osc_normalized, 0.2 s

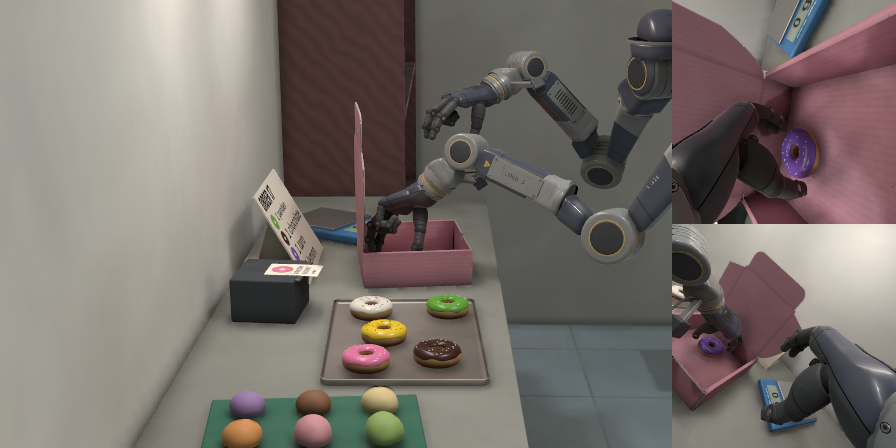R 491 -246 210, 42 18 -89, 81 36 46, 80, tips 15 -1 124, 24 94 126, 6 94 125, -10 40 66, -21 39 59. L 621 -56 41, 29 25 -92, -70 71 -3, 78, tips 15 0 124, 23 -94 126, 6 -93 125, -10 -40 66, -21 -39 60. Base. Camera 785 1883 618, -3 -97 -26, -100 4 -2

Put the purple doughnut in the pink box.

[0.000, 0.000, 0.000, 0.000, 0.000, 0.000, -0.67, 0.000, 0.000, 0.000, 0.000, 0.000, 0.000, 0.000, 0.000, 0.000, 0.000, 0.000, 0.000, 0.000, 0.000, 0.000, 0.000, -0.003, -0.087, 0.000, 0.000, 0.000, -0.32, 0.001, -0.049, 0.000, 0.000, 0.046, 0.000, 0.004, 0.044, 0.000, 0.000, 0.000, 0.000, 0.000, 0.000, 0.000, 0.000, 0.000, 0.000]
